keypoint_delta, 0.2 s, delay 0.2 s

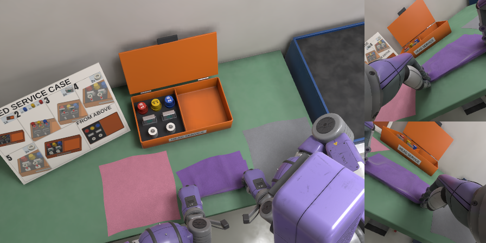R 191 1280 344, -5 98 20, -24 -21 95, 0, tips 15 39 125, 24 51 126, 7 51 126, -10 43 56. L 1 1280 297, -5 98 20, 24 21 -95, 0, tips 15 -36 125, 22 -50 126, 4 -49 125, -13 -47 121. Base. Camera 1300, -2 91 41, 100 3 0

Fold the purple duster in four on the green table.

R500500500504503488497497513t500490500i499508499m499514500r500497507 L500500500503503487497498512t500507499i500486501m500488500r500483501 B500500500
